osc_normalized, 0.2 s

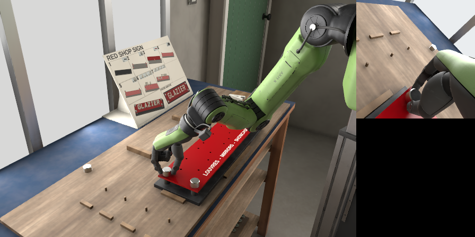R 440 -332 67, 0 0 -100, 70 -72 0, 8, tips 13 31 124, 17 64 125, 7 45 69, -10 42 62. Base. Camera 834 242 579, -53 -71 -45, -80 59 1

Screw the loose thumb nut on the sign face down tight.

[0.000, 0.000, 0.000, 0.000, 0.000, 0.000, 0.85, -0.009, -0.096, 0.024, -0.023, 0.090, 0.024, 0.000, 0.000, 0.000, 0.000, 0.000, 0.000, 0.000, 0.000, 0.000]
